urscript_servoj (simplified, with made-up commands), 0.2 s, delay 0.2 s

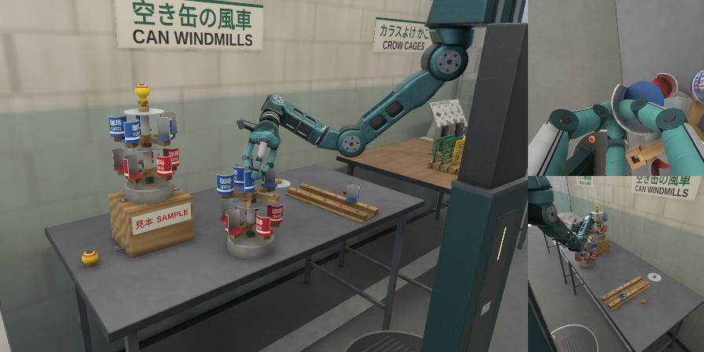R joints -46 38 80 70 -100 101, 314 488 289, -21 46 -86, 77 -47 -43, 0, tips 0 -7 152, 9 5 152, -6 4 152. Torso joints 716. Base. Camera -562 1093 643, 77 -56 -32, -58 -81 2
servoj([-0.8045, 0.6657, 1.4001, 1.2145, -1.7403, 1.7611])
rq_move(255)
set_thumb([0.000, -0.007, 0.152])
set_index([0.009, 0.005, 0.152])
set_middle([-0.006, 0.004, 0.152])
set_torso([0.716])
set_base([0.000, 0.000, 0.0000])

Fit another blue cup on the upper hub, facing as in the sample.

servoj([-0.8239, 0.5959, 1.4704, 1.1576, -1.6538, 1.7715])
set_thumb([0.000, 0.004, 0.147])
set_index([-0.005, -0.003, 0.144])
set_middle([0.006, -0.003, 0.143])
set_base([0.000, 0.000, 0.0003])
